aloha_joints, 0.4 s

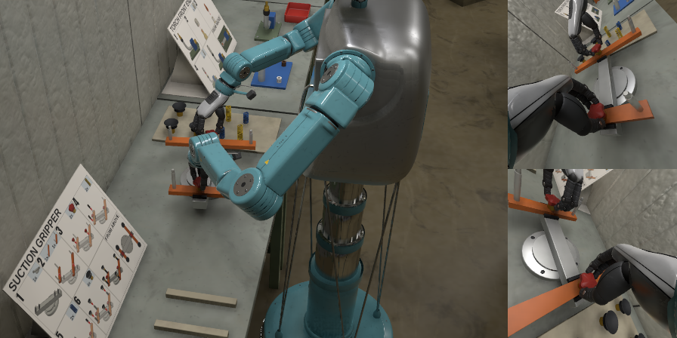R joints 29 38 -54 102 36 -53 13, 428 -131 945, -1 0 -100, 78 63 -1, 30, tips 14 24 124, 24 70 125, 6 69 125. L joints 41 39 -70 100 51 -45 -1, 406 97 944, 0 1 -100, -53 85 0, 30, tips 15 -24 124, 24 -69 125, 6 -70 125. Torso joints 483. Base. Camera 20 1511 2167, 13 -77 -63, -99 -17 1
[0.712, 0.684, -1.228, 1.752, 0.883, -0.793, -0.025, 0.31, 0.015, -0.024, 0.124, 0.024, -0.069, 0.125, 0.006, -0.070, 0.125, 0.505, 0.658, -0.948, 1.784, 0.630, -0.922, 0.225, 0.32, 0.014, 0.024, 0.124, 0.024, 0.070, 0.125, 0.006, 0.069, 0.125, 0.483, 0.000, 0.000, 0.000]

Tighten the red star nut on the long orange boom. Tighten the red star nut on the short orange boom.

[0.907, 0.574, -1.329, 1.421, 1.615, -0.988, -1.142, 0.16, 0.017, -0.047, 0.117, 0.022, -0.058, 0.122, 0.006, -0.060, 0.121, 0.314, 0.401, -0.793, 1.849, -0.019, -1.352, 0.929, 0.16, 0.018, 0.048, 0.117, 0.022, 0.058, 0.122, 0.006, 0.059, 0.122, 0.483, 0.000, 0.000, 0.000]
